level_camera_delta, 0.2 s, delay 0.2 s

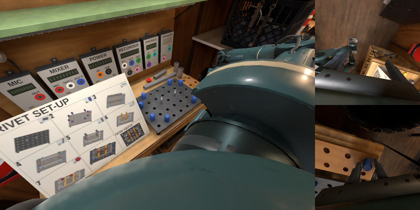R 335 497 581, 0 100 0, 93 0 -37, 37. L -387 338 -150, 0 100 1, -70 -1 71, 110. Base. Head -49 48. Camera 550, 0 74 67, 100 0 0

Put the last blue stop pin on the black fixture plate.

R500504501500500500500 L500500500 B500500500
